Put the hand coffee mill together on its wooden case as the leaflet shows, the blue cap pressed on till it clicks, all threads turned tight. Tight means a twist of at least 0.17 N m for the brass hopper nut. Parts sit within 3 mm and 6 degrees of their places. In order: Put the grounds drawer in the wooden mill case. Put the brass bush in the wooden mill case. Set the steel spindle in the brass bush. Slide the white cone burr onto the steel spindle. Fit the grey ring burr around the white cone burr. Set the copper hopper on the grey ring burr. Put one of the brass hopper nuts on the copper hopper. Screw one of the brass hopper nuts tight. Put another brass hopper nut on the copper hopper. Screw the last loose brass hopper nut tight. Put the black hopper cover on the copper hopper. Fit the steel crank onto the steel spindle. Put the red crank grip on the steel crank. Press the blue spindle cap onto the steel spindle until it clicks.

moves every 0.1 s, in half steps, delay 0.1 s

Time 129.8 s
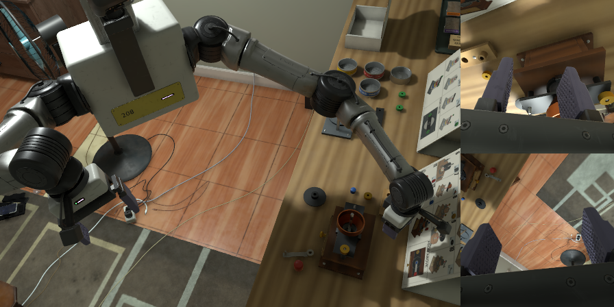C551 R429660338525596491413519454094e343648352 L587763383500600500430500428053e550703455

L538516598500448500500
L525530600500448500500
L506546594500448500500
L491558588500448500500
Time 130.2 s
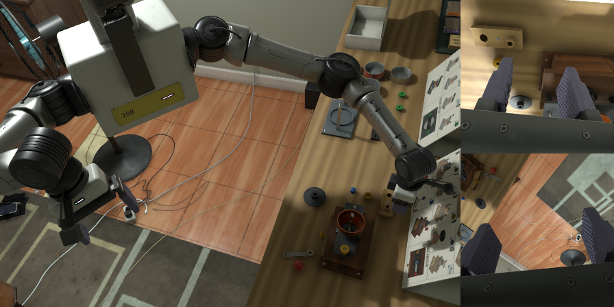C551 R429660338525596491413519454094e343648352 L592769404500600500462500408053e555705475

L474568577500452500500
L466574569500454500500
L461576562500458502500
L460570556500462502500
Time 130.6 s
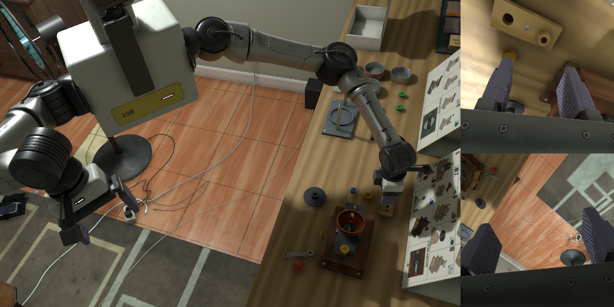C551 R429660338525596492413519454094e343648352 L586783419500600500494500400053e556708489

L465560547500470500500e498504534
L473548538500478500500e498502526
L482532523498486500500
L489520514500492500500
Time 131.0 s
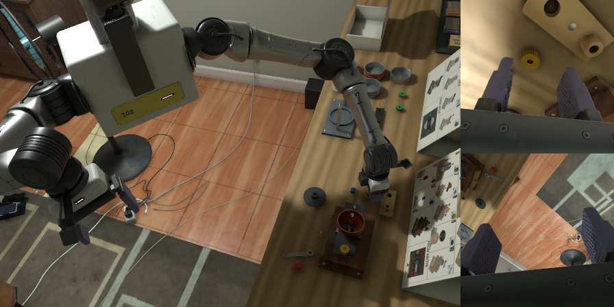C551 R429660338525596491413519454094e343648352 L580794427500600500512500401053e555709495

L495508507500496500500
hold
L500500500
hold
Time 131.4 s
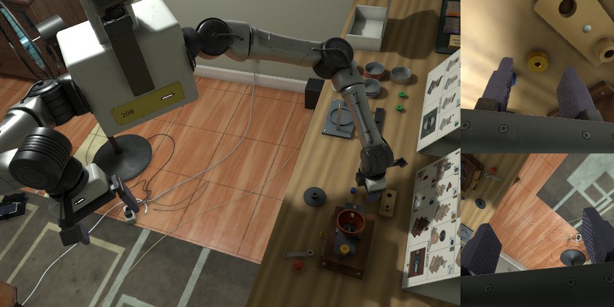C551 R429660338525596491413518454094e343648352 L579795428500600500514500401053e555710496

L500502498500500500493
L500510500
L500522500500500500486
L500530500
L500532498
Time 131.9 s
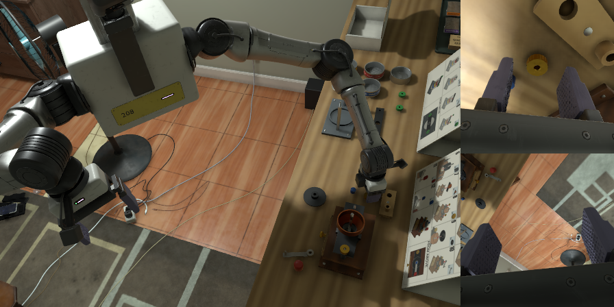C551 R429660338525596491413518454094e343648352 L579798428500600500514500401048e554712494

L498526498
L500518500
L500510502
hold
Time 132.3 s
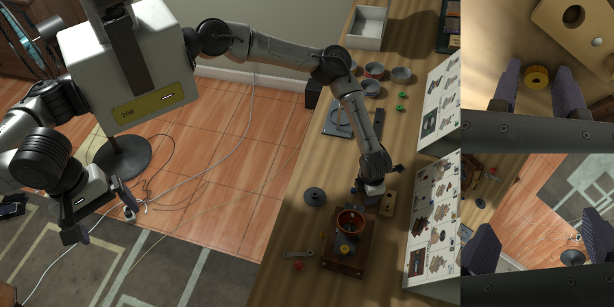C551 R429660338525596491413518454094e343648352 L579803427500600500514500401039e553714493

L500500500
L500498498500500500461
hold
L500500500
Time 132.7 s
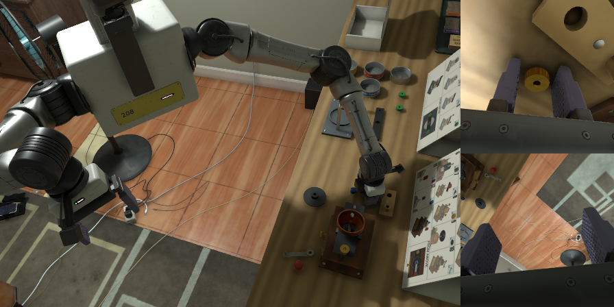C551 R429660338525596491413518454094e343648352 L579803427500600500514500401039e553714492

hold
hold
hold
hold
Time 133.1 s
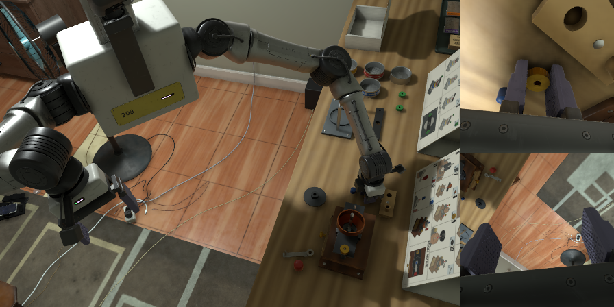C551 R429660338525596491413518454094e343648352 L579803427500600500514500401024e553714493

hold
L500486500
L498472500500494500500
L497458493500462500500
L492454488500428502500
L489454484500408502500
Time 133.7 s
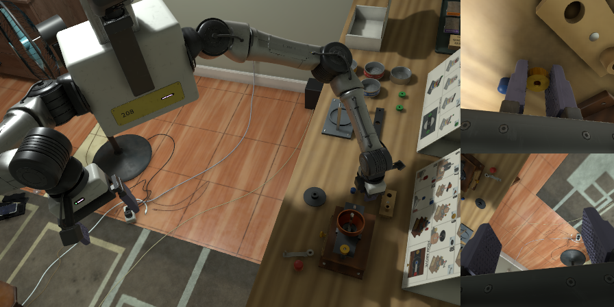C551 R429660338525596491413519454094e343648352 L578797427500600500531500405024e554711495

L489458482500402500500
L489462484500402500500
L490464486500402500500e504490503
L490464486500402502500e504488499
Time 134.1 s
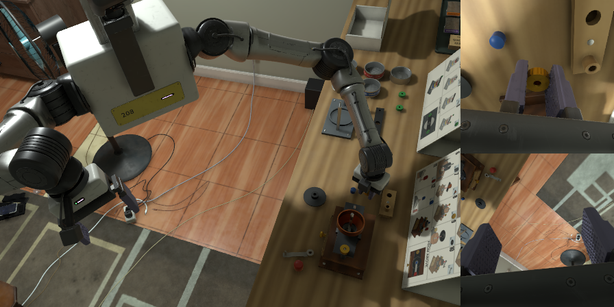C551 R429660338525596491413518454094e343648352 L576788423500600500584499447024e555709496

L490466486500402502500e504490499
L490468486500400500500
L490470488500400500500
L490470486500402500500
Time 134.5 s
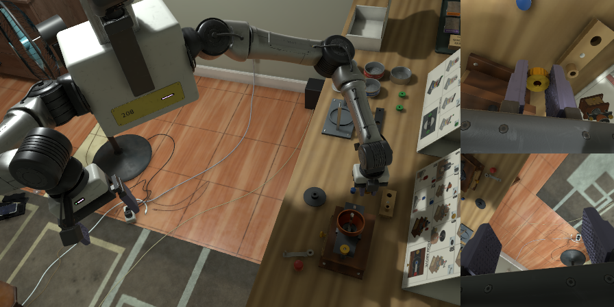C551 R429660338525596491413518454094e343648352 L574781421501600500599499515024e556708496

L491470484500402502500
L489472484500402502500
L487474483500402500500
L485474481500402500500
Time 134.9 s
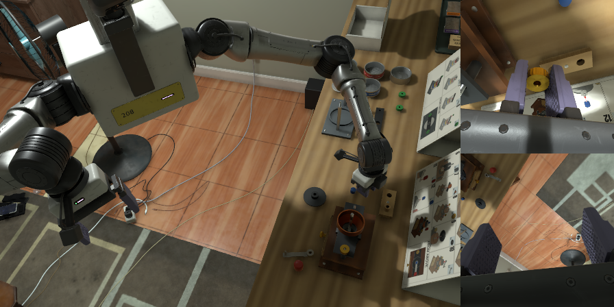C551 R429660338525596491413518454094e343648352 L572775417500600500566500575024e556708495

L485474479500402500500e500498488
L485476479500400500500
L484478477500402500500
L480480474500402502500
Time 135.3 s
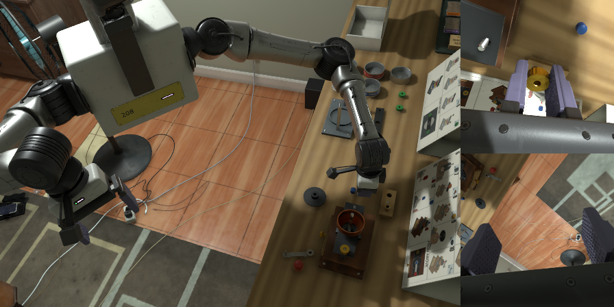C551 R429660338525596491413518454094e343648352 L569770413500600500501500600024e555709492

L478480472500402502500
L479484470500404500500
L479486468500410500500
L479490470500424500500e496508475
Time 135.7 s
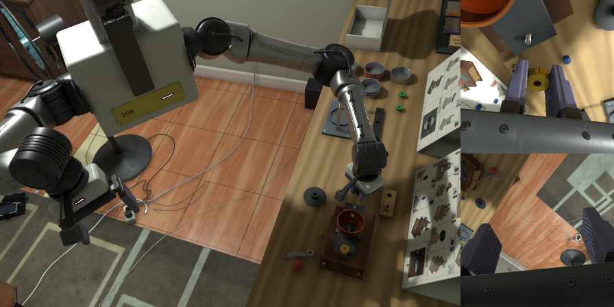C551 R429660338525596491413518454094e343648352 L564766407500600500437499578024e554712487

L482494475500440500500e496508479
L487498483500458500500e496508485
L492500488500474500500
L497500495500488500500
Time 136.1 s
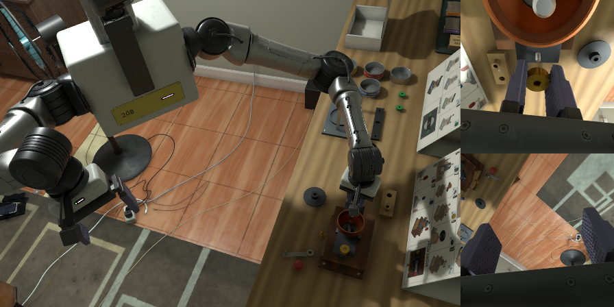C551 R429660338525596491413518454094e343648352 L561765403499600500412499548024e553714484

L500498498
hold
hold
L500504500
L500510498
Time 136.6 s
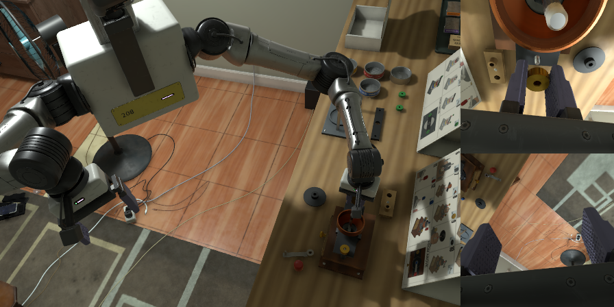C551 R429660338525596491413518454094e343648352 L561765402499600500411499545024e553714483

L500514498
L500514500
L500514500
L500512500
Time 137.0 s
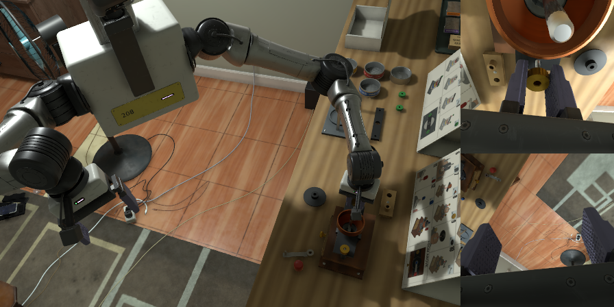C551 R429660338525596491413518454094e343648352 L561768402499600500411499545024e553715483

hold
hold
hold
L500504502
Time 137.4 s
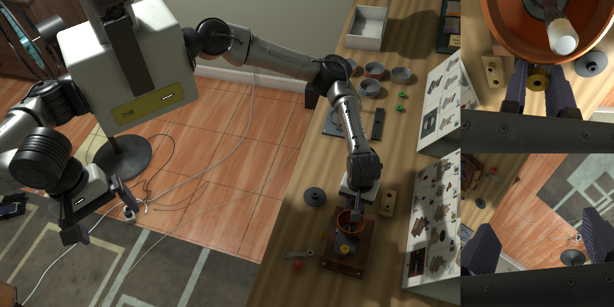C551 R429660338525596491413518454094e343648352 L561769402499600500411499545024e552715483

L500508502
L500510502
L500510500
L502512500
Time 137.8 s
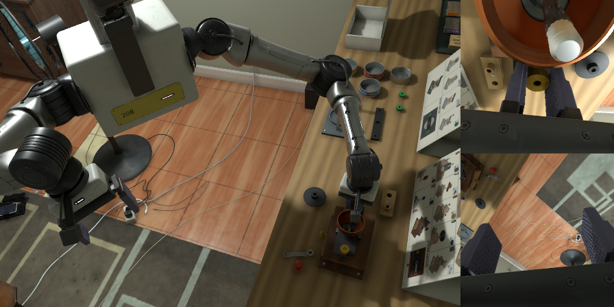C551 R429660338525596491413518454094e343648352 L561771402499600500411499545024e552716483

L500510500
L500506502
hold
hold
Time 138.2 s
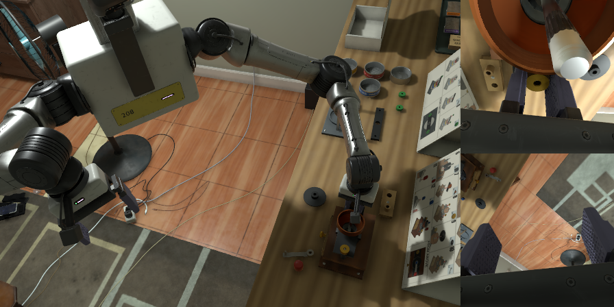C551 R429660338525596491413518454094e343648352 L561772402499600500411499545024e552716483

L502504502500548500500
L502504500500596500500
L502504500500618498500
L502504500500620498500
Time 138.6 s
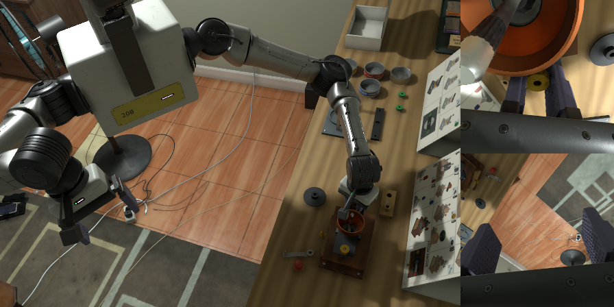C551 R429660338525596491413518454094e343648352 L561772402499600500446499584024e552715482

L502504500500622500500e507484497
L502504500500622500500
L502504500500622498500
L500504500500622498500
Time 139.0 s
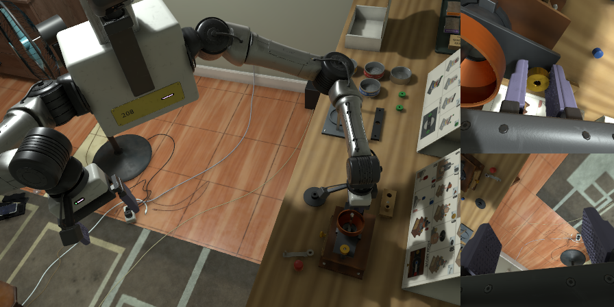C551 R429660338525596491413518454094e343648352 L561772402500600500529500596024e554712482

L500504500500622500500
L500504500500622500500
L500504500500622500500e507482497
L500504500500622500500
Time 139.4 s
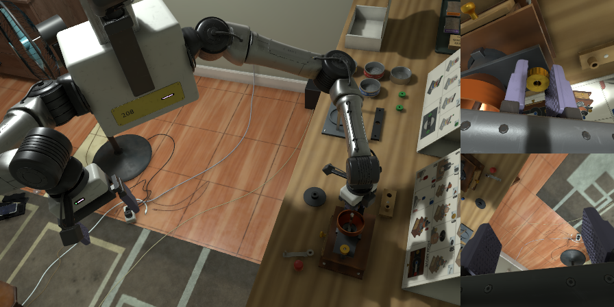C551 R429660338525596491413518454094e343648352 L561772402500600500592500540024e555710482

L500504500500622498500
L500504500500622498500
L500504500500622500500
L500504500500622500500
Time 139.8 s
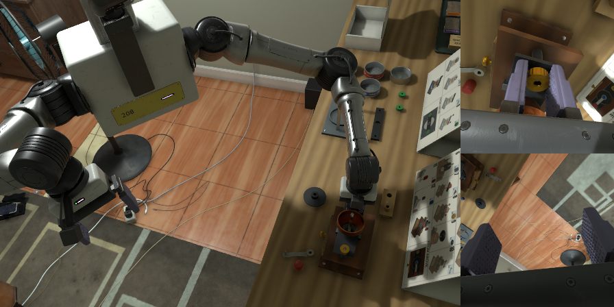C551 R429660338525596491413518454094e343648352 L561772402500600500590500457024e555708481

L500504500498622500500
L500504500498622500500
L500504502500622498500e504488499
L500504502500622498500
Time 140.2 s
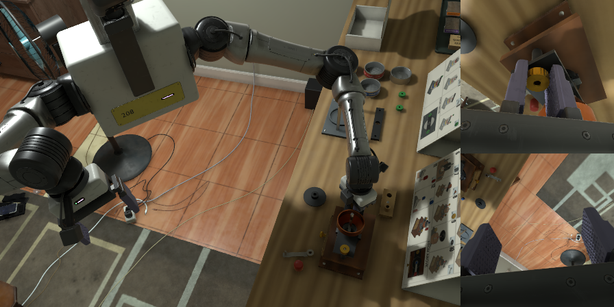C551 R429660338525596491413518454094e343648352 L561772402500600500525500403024e556706481

L500504502500622500500
L500504502500622500500
L500504502498622500500
L500504502500622500500
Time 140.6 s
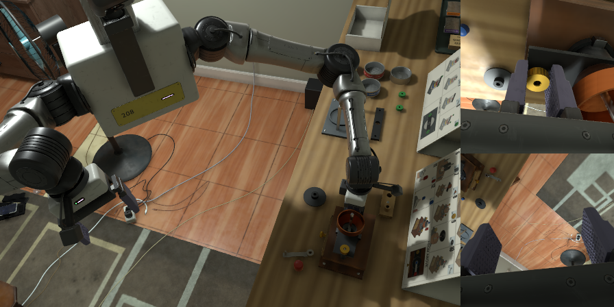C551 R429660338525596491413518454094e343648352 L561772402500600500443499418024e556705481

L500504502500622500500e503488496
L502506502500614500510
L500506502500574500506
L500504502500530500500
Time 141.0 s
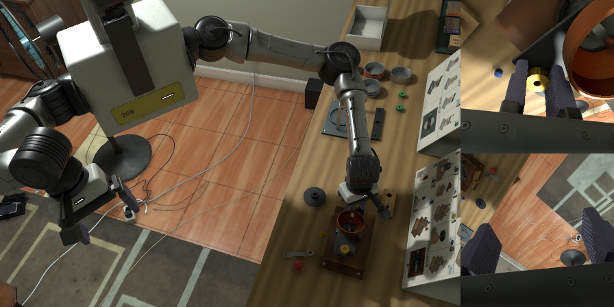C551 R429660338525596491413518454094e343648352 L561772402499600500403499478024e557703481

hold
hold
L500502500
L500500498498492500500
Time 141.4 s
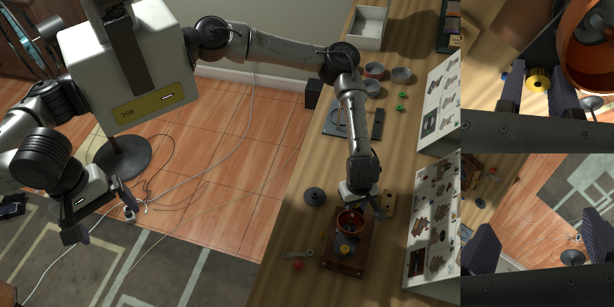C551 R429660338525596491413518454094e343648352 L561773402499600500402499480030e557703481

L500500498496452501500
L498500500493408505500
L498500500495384505500
L500500500497380506500
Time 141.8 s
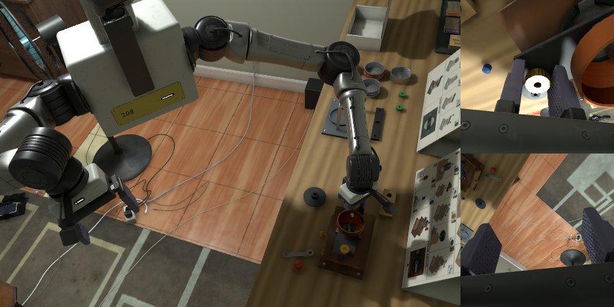C551 R429660338525596491413519454094e343648352 L561773402498600496426496433030e557704483

L500500498499380506500e499502504
L500500500501380506500
L500498498501378506500
L500500498503378507500
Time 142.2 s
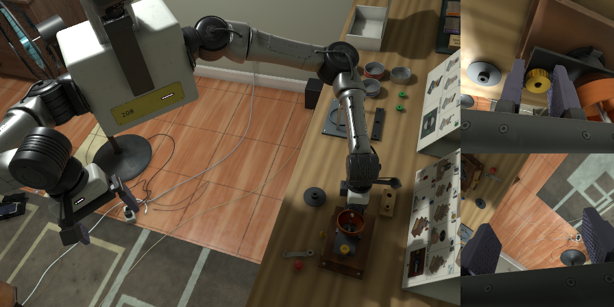C551 R429660338525596491413518454094e343648352 L561773402499600494504494400030e556705483

L500502500503380507500
L500502500501380506500
L500500500501380506500e500504500
L500500500503380507500
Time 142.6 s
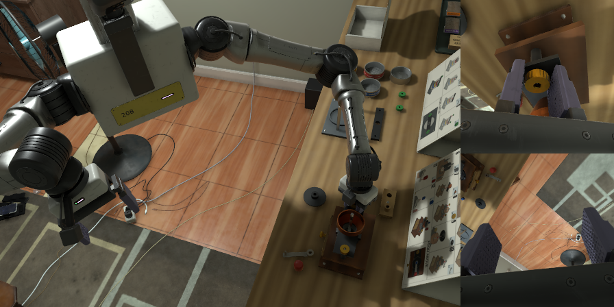C551 R429660338525596491413518454094e343648352 L560773402499600495578498438030e556707484

L502498498503380507500
L500500500503380507500
L500500500501380506500
L502502500501380506500
